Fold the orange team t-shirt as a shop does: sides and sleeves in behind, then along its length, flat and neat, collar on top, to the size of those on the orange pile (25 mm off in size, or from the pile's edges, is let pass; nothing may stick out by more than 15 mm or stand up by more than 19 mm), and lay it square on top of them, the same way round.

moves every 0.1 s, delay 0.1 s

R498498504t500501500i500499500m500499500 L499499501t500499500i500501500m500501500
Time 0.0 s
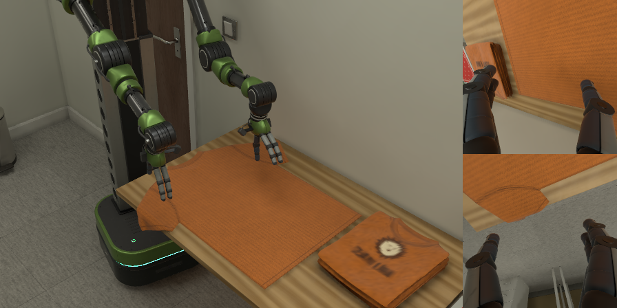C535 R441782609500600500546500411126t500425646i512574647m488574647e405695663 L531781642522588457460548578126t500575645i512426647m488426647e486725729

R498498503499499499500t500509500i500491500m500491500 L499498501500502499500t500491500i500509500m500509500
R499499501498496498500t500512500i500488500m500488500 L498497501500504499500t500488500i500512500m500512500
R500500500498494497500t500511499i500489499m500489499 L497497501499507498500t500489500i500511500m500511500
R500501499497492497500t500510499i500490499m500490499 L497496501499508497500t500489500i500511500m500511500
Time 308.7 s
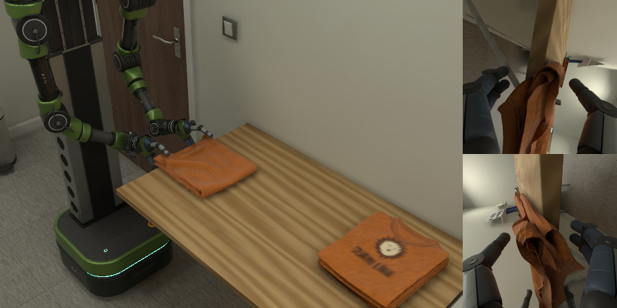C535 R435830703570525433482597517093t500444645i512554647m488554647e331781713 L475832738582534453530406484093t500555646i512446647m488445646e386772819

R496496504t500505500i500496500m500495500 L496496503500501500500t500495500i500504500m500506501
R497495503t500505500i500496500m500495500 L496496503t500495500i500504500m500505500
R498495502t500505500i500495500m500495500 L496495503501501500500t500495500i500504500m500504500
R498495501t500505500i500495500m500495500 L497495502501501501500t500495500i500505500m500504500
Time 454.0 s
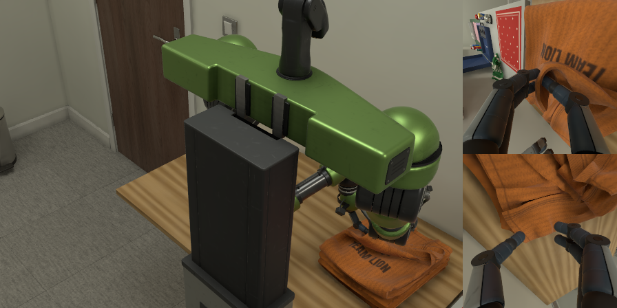C535 R634793595469594490417468454045t500468646i512530646m488530647e601740513 L607792560552567448452574547000t500510647i512493648m488492648e510761544

hold
hold
R503494495501500499500t500496500i500505500m500505500
R507489491t500488500i500513500m500513500
R511483487502499499500t500480500i500521500m500520500
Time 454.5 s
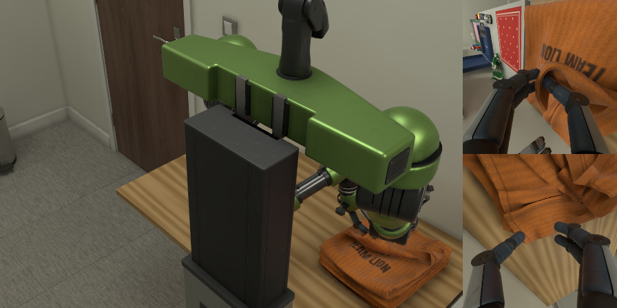C535 R635793594469595490417468454047t500467646i512531646m488531647e601740513 L607792560552567448452574547000t500510647i512493648m488492648e510761544

R514480485502498499500t500475500i500525500m500525500
R516478483502498499500t500475500i500525500m500523500
R517478481502498498500t500482499i500518499m500518499 L500499500
R518478479502498498500t500491499i500510499 L501497503
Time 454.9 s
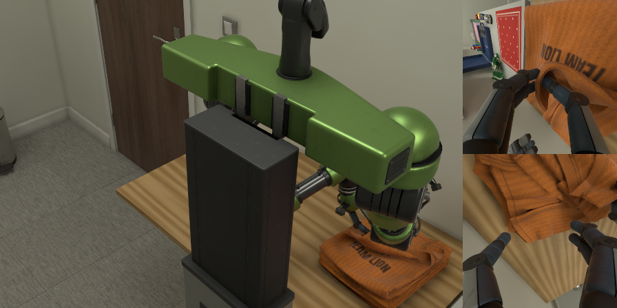C535 R639787590470595491417470452101t500440646i512558647m488558647e602742510 L607792560552567448452574547000t500510647i512493648m488492648e510761544

R519479478503498498500i500504500 L502494506
R520483477503498498500m500502500 L504491509501500500500
R520488475502498497500 L505489512
R519491472502498495500 L506488514
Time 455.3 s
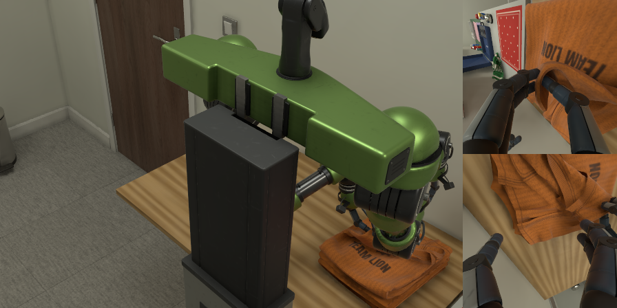C535 R645781583473596494418473450120t500431645i512569646m488568646e603744506 L608790561552567448452574547000t500510647i512493648m488492648e511760545

R517494468502498494500 L506489516
R514495465502498492500 L506490517501501501500
R511497462502499492500 L506491519
R506497462502499492500 L507493520501501501500
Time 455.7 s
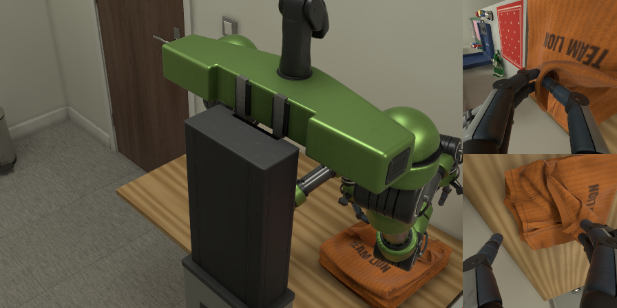C535 R651779575478597495417479448120t500431645i512568647m488568647e603748499 L610787566552567448452574548000t500510647i512493648m488492648e516760548

R503498463502499492500 L507496522501501501500
R499499465501499492500 L508498524
R497501468501499493500 L508500526501502501500
R494503469501500493500 L508501526
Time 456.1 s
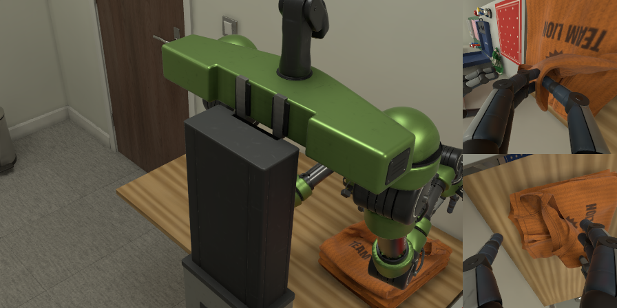C535 R653778562488599498417489446120t500431645i512568647m488568647e598753489 L612786573551569448452573549000t500510647i512493648m488492648e521758552

R492505471501500494500 L507502527501502500500
R489506472501500495500 L507502527501502500500
R488507474501500495500 L507503526501502500500
R488506477501500496500 L507506526501502500500
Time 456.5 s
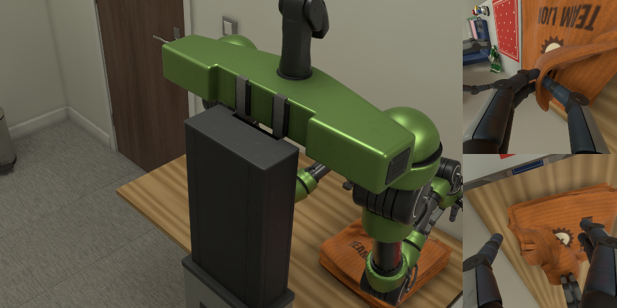C535 R652779554494600499416495446120t500431645i512568647m488568647e592757480 L615786581549569447453572550000t500510647i512493648m488493648e526756556

R488506481501500496500 L506509524500502500500
R492504487 L505512523500502500500
L505514523500502499500
L504516521500503499500
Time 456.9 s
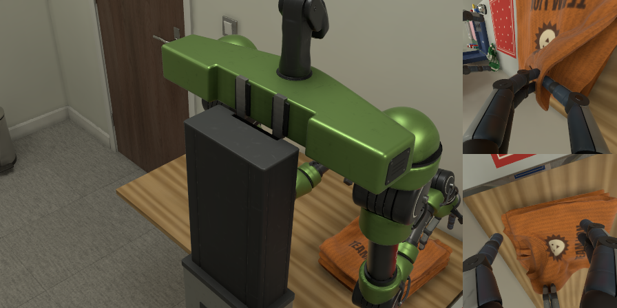C535 R648782547499600500416500446120t500431645i512568647m488568647e586760473 L618789590548569446454572552000t500510647i512493648m488492648e530754561

L504516519
R499499499 L503516517500502499500
L502516515499501499500
L501516513
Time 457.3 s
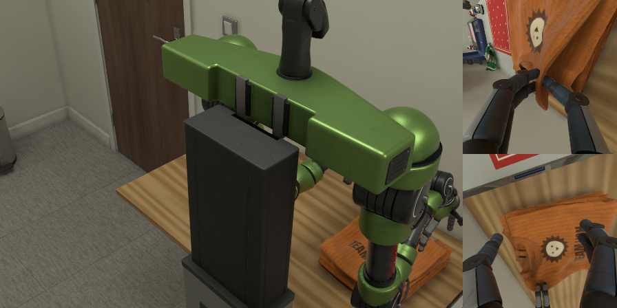C535 R647782546500600500416500446120t500431645i512568647m488568647e585760472 L619794597547568444457573553000t500510647i512493648m488492648e533752565

L501516511499500499500
L501515510
L501515508499500499500
L501514507
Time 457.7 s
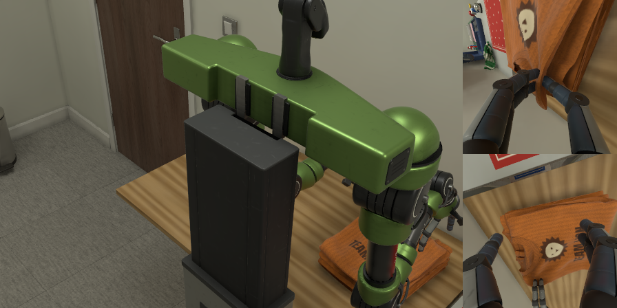C535 R647782546500600500416500446120t500431645i512568647m488568647e585760472 L620800601547567443457574552000t500510647i512493648m488492648e535750568

L500512506
L500508504500499499500
hold
hold
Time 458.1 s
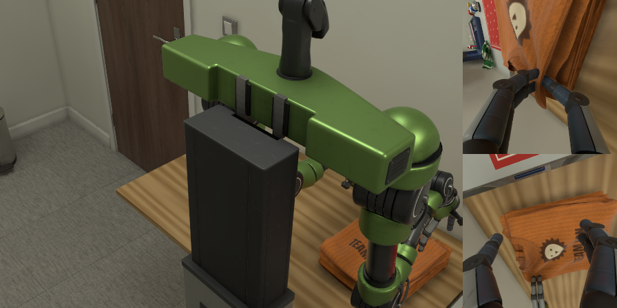C535 R647782546500600500416500446120t500431645i512568647m488568647e585760472 L620804603547566442458575551000t500510647i512493648m488492648e536749570

hold
hold
hold
R500500506500500501500t500509500i500492500m500492500
R501500512499500502500t500513500i500488500m500488500 L499498499
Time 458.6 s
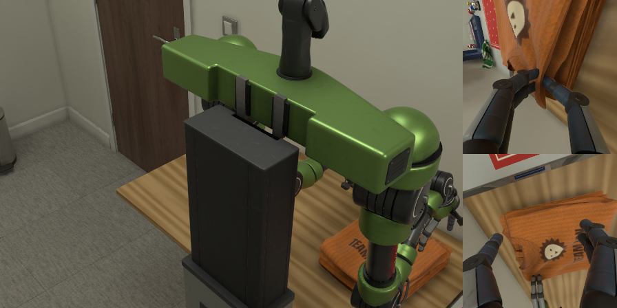C535 R647782546500600500416500446119t500432645i512568647m488568647e585760472 L620804603548566442458575551000t500509647i512493648m488492648e536749570

R502499518498500503500t500512500i500489500m500488500
R503500522497500504500t500512500i500489500m500489500 L500498499
R503500525497500505500t500512500i500489500m500488500 L500498499
R503500527497500505500t500512500i500489500m500488500 L500497499
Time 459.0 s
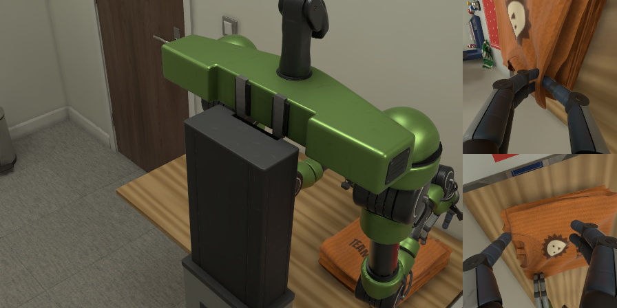C535 R648782552496600498416496446088t500448646i512553647m488553647e589758477 L620804603548566442458575551000t500510647i512493648m488492648e535749570

R502500529497500506500t500512500i500489500m500488500
R502501530496500506500t500512500i500488500m500488500 L499497499
R502502532496500506500t500505500i500488500m500490500 L499497499
R501502532496500506500t500505500i500495500m500495500 L499496499
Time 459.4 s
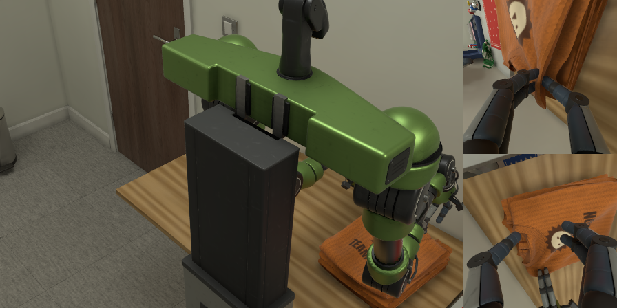C535 R649783561490599494417488446059t500463646i512539647m488538647e594755486 L620804603548566442458575551000t500510647i512493648m488492648e535750570

R500503532496500507500t500501500i500500499m500499500
R499504532496500507500t500506499i500497499m500496499 L500497498
R498504530496500507500t500501500i500497500m500498500 L500497498
R497505529496500507500t500505499i500495500m500496499 L500496498
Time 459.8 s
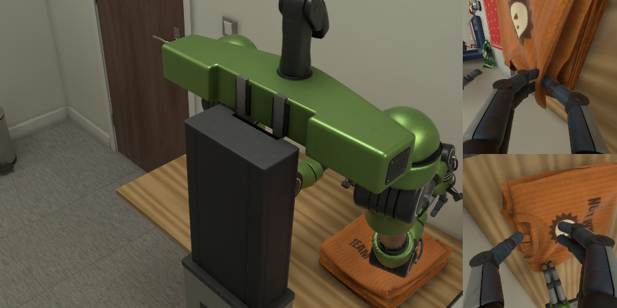C535 R649784572482598489418478447050t500467645i512535646m488533646e600750497 L621803603548566442458575551000t500510647i512493648m488492648e535750569

R496506528496500507500t500499500i500499500m500500501
R495508526496500506500m500501500 L499496499
R494511524496500506500
R494515522497500505500 L500497499
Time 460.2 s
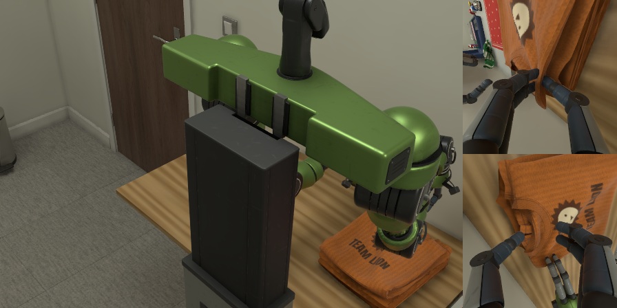C535 R648787581474595484420469448049t500467645i512533646m488533647e604743506 L621802603548566442458575551000t500509647i512493648m488492648e535750569

R494518520497500505500 L500497498
R494521519497500505500 L500497498
R494521516498500505500 L500497498
R494521514498500504500
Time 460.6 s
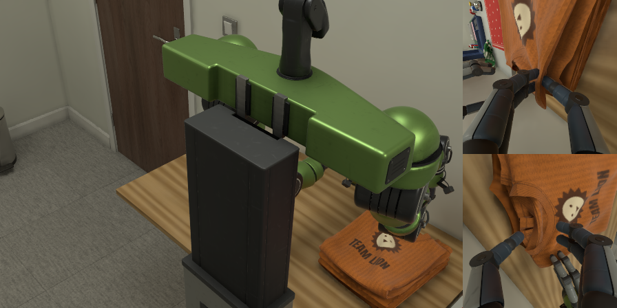C535 R646793588468593480422462450050t500466645i512533646m488533646e607737514 L621801602548566442458575551000t500509647i512493648m488492648e535750569

R494519512498500503500 L499498499
R494516510 L499498499
R496511506499500502500 L499498499
hold
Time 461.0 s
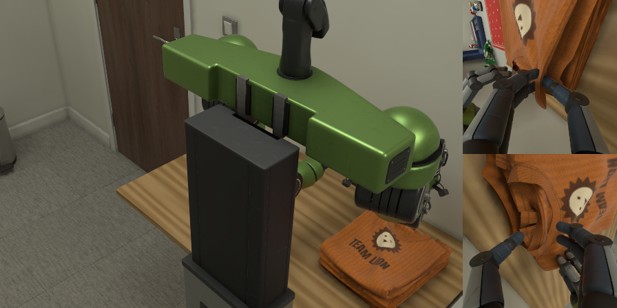C535 R645799592465591477424458451050t500466645i512533646m488533646e609731520 L621801602548566442458575551000t500509647i512493648m488492648e535750569

R499501500
hold
hold
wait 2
Ri500514501m500514501
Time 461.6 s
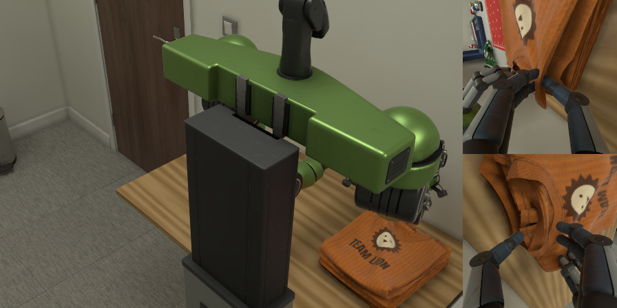C535 R644800593464590477424457451050t500466645i512533646m488533646e610729521 L621801602548566442458575551000t500509647i512493648m488492648e535750569

hold
Ri500514500m500514500
Ri500514499m500514499
Ri500512499m500512499
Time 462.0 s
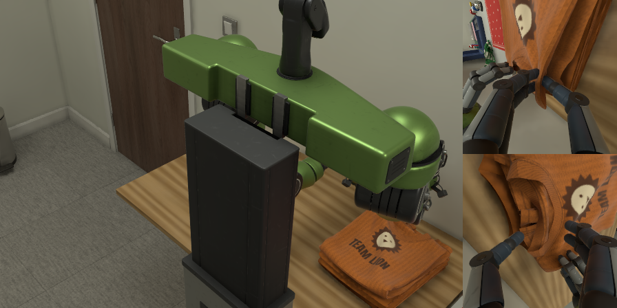C535 R644800593464590477424457451064t500466645i512548647m488548647e610729521 L621801602548566442458575551000t500509647i512493648m488492648e535750569

Ri500509499m500509499
Ri500506500m500507500
Ri500505500m500505500
Ri500504500m500505500
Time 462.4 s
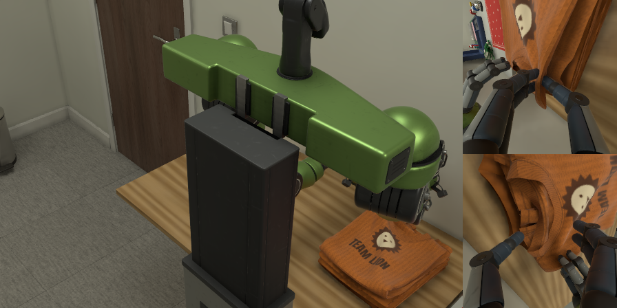C535 R644800593464590477424457451076t500466645i512559646m488560647e610729521 L621801602548566442458575551000t500509647i512493648m488492648e535750569

Ri500504500m500505500
Ri500504500
Ri500504500
hold
Ri500501500
R499499499
R497502500
R495505502
R493509503
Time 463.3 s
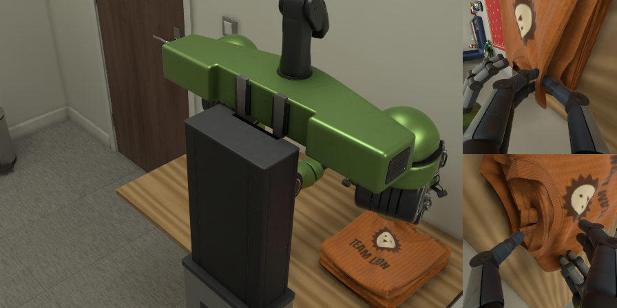C535 R644800593464590477424457451082t500466645i512566646m488566647e610729521 L621801602548566442458575551000t500509647i512493648m488492648e535750569

R492511505
R492510505
R493509504
R494506502
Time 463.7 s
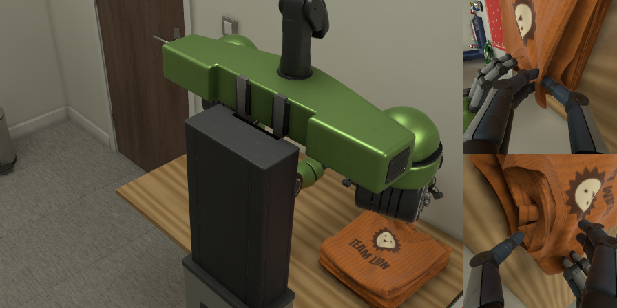C535 R642804594464590477424457451082t500466645i512566646m488566647e609727523 L621801602548566442458575551000t500509647i512493648m488492648e535750569

hold
hold
hold
hold
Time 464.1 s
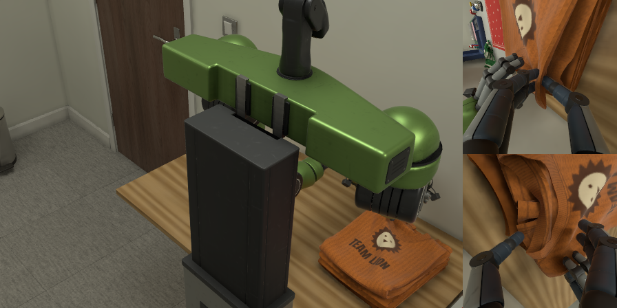C535 R641805595464590477424457451082t500466645i512566646m488566647e609726524 L621801602548566442458575551000t500509647i512493648m488492648e535750569

R496500501 L500497499
R492502502 L500496498
R489503501 L501495498
R487502496 L501495498
R485501491 L500496498
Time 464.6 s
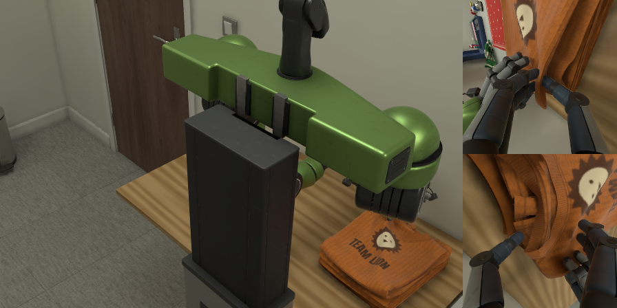C535 R639806596464590477424457451082t500466645i512566646m488566647e608726525 L621800602548566442458575551000t500509647i512493648m488492648e535750569

R484500487
R486499486
R489498486
R493496487 L500499499
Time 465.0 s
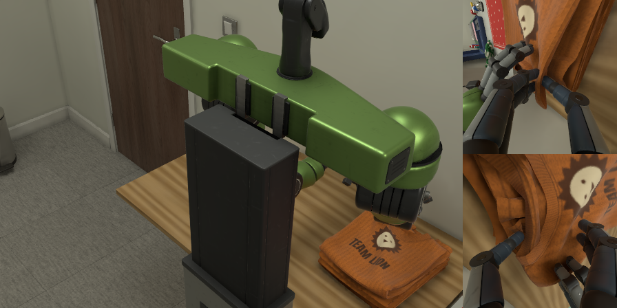C535 R634807593464591477424458451083t500466645i512566646m488566647e605732520 L621799602548566442458575551000t500509647i512493648m488492648e535750569

R496495487
R498493486
R499493487
R499495489500500500500
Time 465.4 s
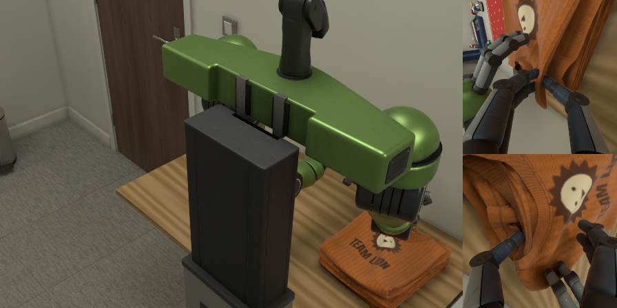C535 R633805590464591477424458451083t500466645i512566646m488566647e602737515 L621799602548566442458575551000t500509647i512493648m488492648e535750569

hold
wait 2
R500499499
hold
hold
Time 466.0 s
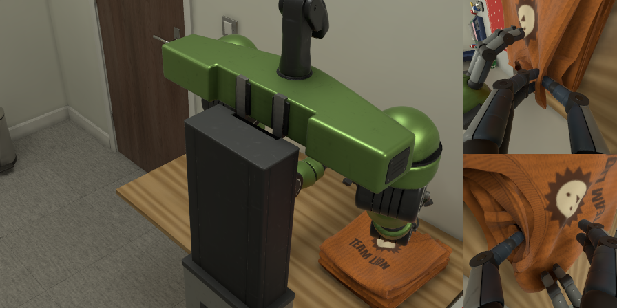C535 R633804587464591477424458451083t500466645i512566646m488566647e602739513 L621799602548566442458575551000t500509647i512493648m488492648e535750569

hold
R500499499
L499498499
hold
hold
R500499499 L500499499
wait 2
L500496498
L500493497
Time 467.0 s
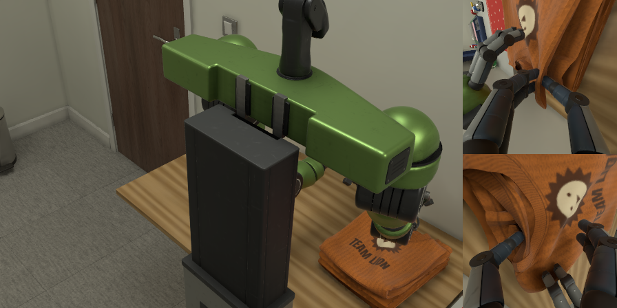C535 R633804587464591477424458451083t500466645i512566646m488566647e602739513 L621799602548566442458575551000t500509647i512493648m488492648e535750569

L500490495
L500488494
L500486493
L501485494
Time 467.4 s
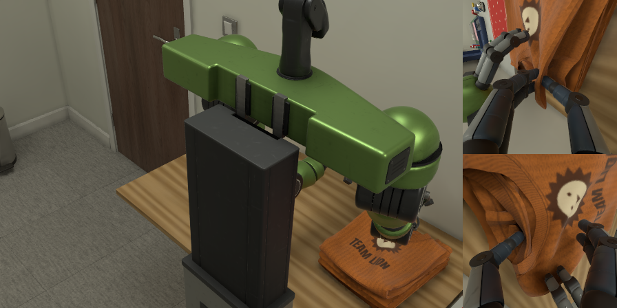C535 R633804587464591477424458451083t500466645i512566646m488566647e602739513 L621797601548566442458575551000t500509647i512493648m488492648e535750568

L501487494
L501489495
L500492496
hold
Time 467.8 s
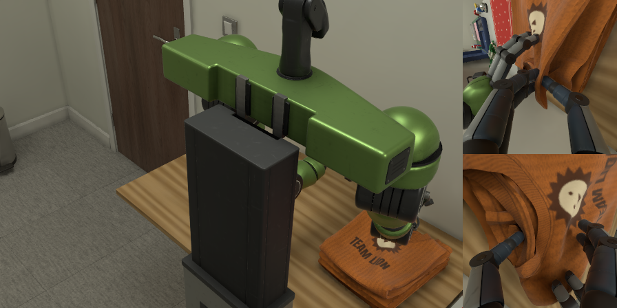C535 R633804587464591477424458451083t500466645i512566646m488566647e602739513 L621793599548566442458575551000t500509647i512493648m488492648e535750568

hold
hold
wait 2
R500502499
R500504499
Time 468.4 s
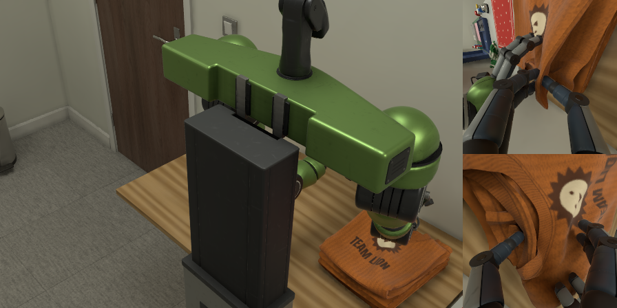C535 R633804587464591477424458451083t500466645i512566646m488566647e602739513 L622791599548566442458575551000t500510647i512493648m488492648e535750568

R500506500
R500507500
R500508500
R500507500
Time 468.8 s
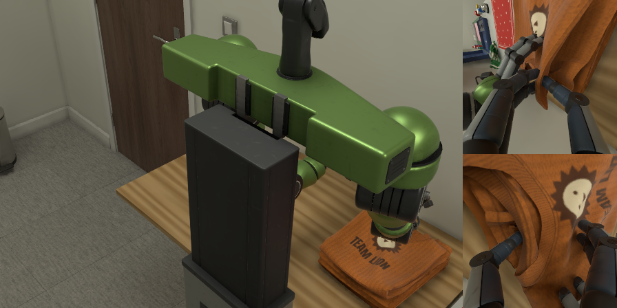C535 R633806588464591477424458451083t500466645i512566646m488566647e602739514 L622791599548566442458575551000t500509647i512493648m488492648e535750568

R501505501
R503502503
R505500506
R507500507
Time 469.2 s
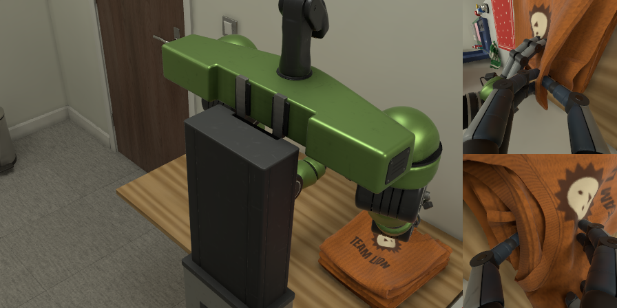C535 R634808588464591477424458451081t500467645i512566646m488566647e603738515 L622791599548566442458575551000t500509647i512493648m488492648e535750568

R508500507
R509500508
R508500507
R506500506
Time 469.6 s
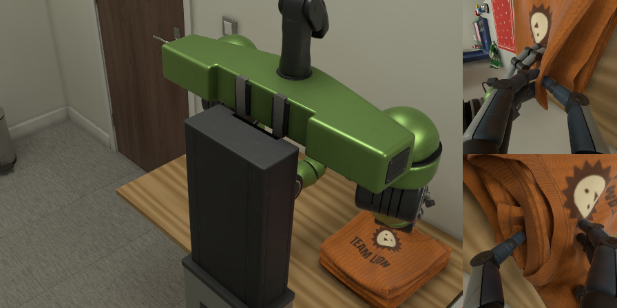C535 R636808591464590477424457451081t500468645i512566646m488566647e605734518 L622791599548566442458575551000t500509647i512493648m488492648e535750568

R504500503
hold
hold
hold
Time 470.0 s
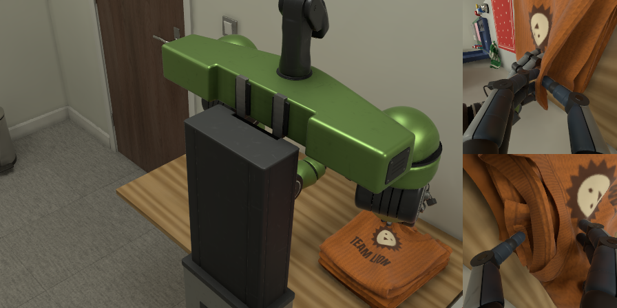C535 R638808593464591477424458451080t500468645i512566646m488566647e607731521 L622791599548566442458575551000t500509647i512493648m488492648e535750568

hold
R499497499
R499494498
R499492498
R498492497
R497493496
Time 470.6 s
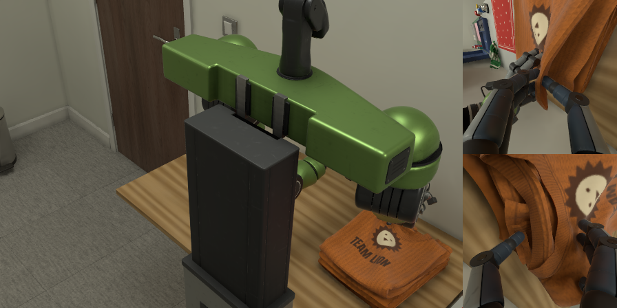C535 R638807593464591477424458451082t500467645i512566646m488566647e606731520 L622791599548566442458575551000t500509647i512493648m488492648e535750568

R494495493
R492497491
R489498488
R488498487
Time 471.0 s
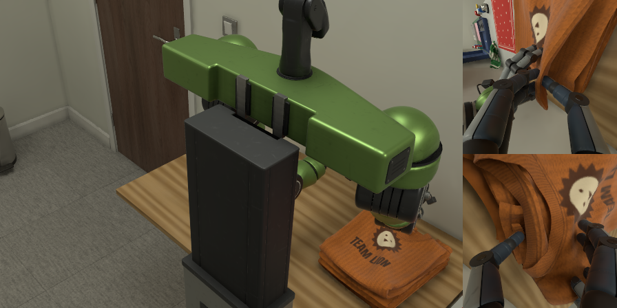C535 R637806591464591477424458451083t500466645i512566646m488566647e605734518 L622791599548566442458575551000t500509647i512493648m488492648e535750568

R488498487
R489498488
R491499489
R494499493
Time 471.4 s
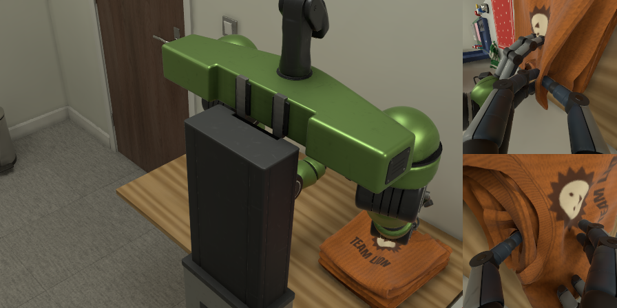C535 R633805587464591478424458451083t500466645i512566646m488566647e602739513 L622791599548566442458575551000t500509647i512493648m488492648e535750568

hold
hold
R499499498
hold
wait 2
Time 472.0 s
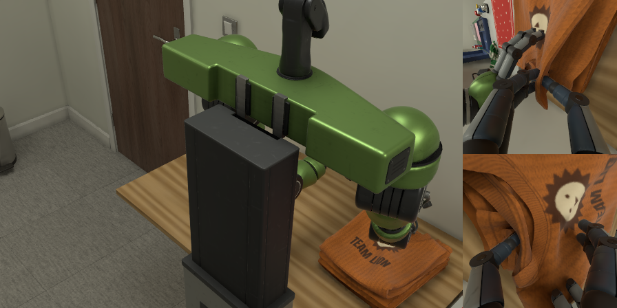C535 R632805586464591477424458451083t500466645i512566646m488566647e601741512 L622791599548566442458575551000t500509647i512493648m488492648e535750568

R501498500 L501501500
R502497500 L502504502
R503496501 L503506504
R504496501 L503507505
R504496502 L503508506
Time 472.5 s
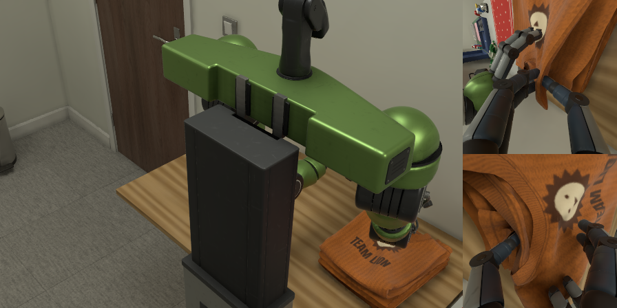C535 R632805586464591477424458451083t500466645i512566646m488566647e601740512 L622793600548566442458575551000t500509647i512493648m488492648e536750568

R505496502 L503510506
R505496503 L502511505
R505496503 L501512505
R505497503 L500512504500500500500
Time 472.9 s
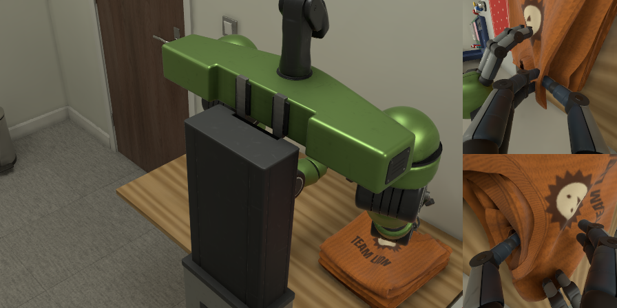C535 R634804587464591477424458451083t500466645i512566646m488566647e602739513 L623796602548566442458575551000t500509647i512493648m488492648e537749570

R505497504 L500512504
R505498504 L499513503500500499500
R505498504 L499512502
R504500503 L499512502500500499500
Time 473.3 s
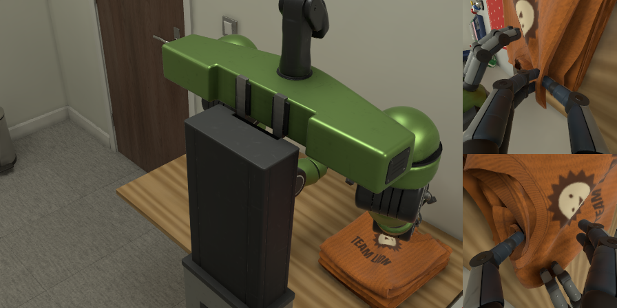C535 R636803589464591477424458451083t500466645i512566646m488566647e604737515 L623800603548566442458576551000t500509647i512493648m488492648e538748571

R504499503 L499511502
R504499503 L499509501
R503500502 L498507501499500500500
R502500501 L498505500
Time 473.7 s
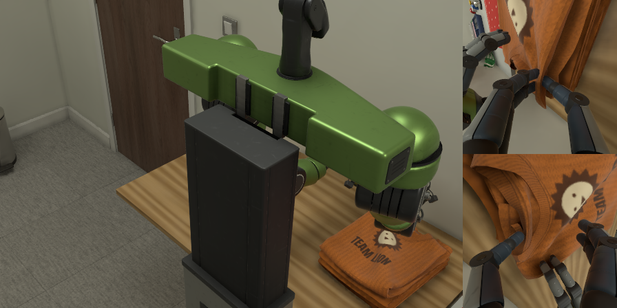C535 R637803590464591477424458451083t500466645i512566646m488566647e605735517 L623804604548565441459576550000t500509647i512493648m488492648e538748571

hold
hold
hold
hold
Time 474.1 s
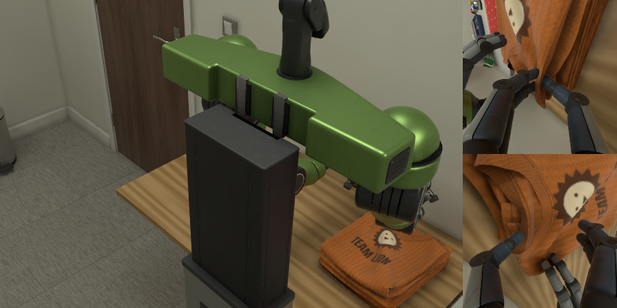C535 R638803591464591477424458451083t500466645i512566646m488566647e605734518 L623805604548564441459576550000t500509647i512493648m488492648e538748572

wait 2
R503498498
R506498496
R509497494
R511498492
R511499489
